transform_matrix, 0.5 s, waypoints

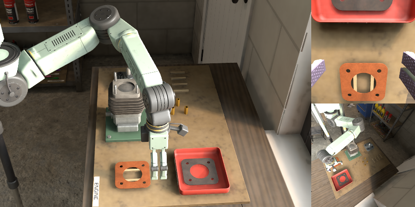R 677 -195 72, 1 0 -100, 0 -100 0, 114. Base. Camera 593 -1036 1005, 7 76 -64, 100 -7 2
matrix: 1.000 0.002 0.006 0.677 0.002 -1.000 -0.003 -0.195 0.006 0.003 -1.000 0.072; gripper: 0.114
base: 0.000 0.000 0.000

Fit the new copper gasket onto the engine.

matrix: 1.000 0.002 -0.002 0.603 0.002 -1.000 -0.006 -0.196 -0.002 0.006 -1.000 0.058
